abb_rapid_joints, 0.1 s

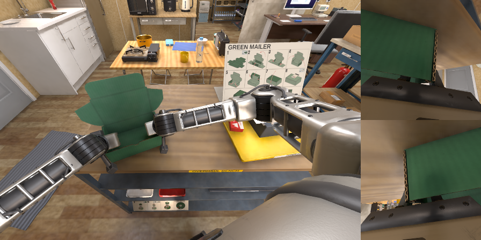R joints 62 33 -92 103 20 -71 86, 516 -106 874, 67 -1 -74, 2 100 0, 35. L joints 43 30 -69 103 12 -75 68, 517 103 873, 67 -1 -74, 1 100 0, 35. Torso joints 464. Base. Head -24 47. Camera 113 -32 1337, 62 -28 -73, -41 -91 0
T_ROB_R: MoveAbsJ [61.5,32.9,-91.8,103.0,19.7,-71.5,86.0], vmax, fine, tool0;
T_ROB_R: g_MoveTo 35.0;
T_ROB_L: MoveAbsJ [43.3,30.4,-69.0,102.9,12.4,-74.6,68.1], vmax, fine, tool0;
T_ROB_L: g_MoveTo 35.0;
Set_torso [463.9];
Set_base [0.0,0.0,0.0];
Set_head [-23.9,46.9];

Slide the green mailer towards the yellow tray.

T_ROB_R: MoveAbsJ [62.6,33.7,-90.9,105.4,21.1,-73.5,85.4], vmax, fine, tool0;
T_ROB_L: MoveAbsJ [44.0,31.1,-68.2,105.5,13.5,-77.0,67.7], vmax, fine, tool0;
Set_base [-0.1,0.0,0.0];
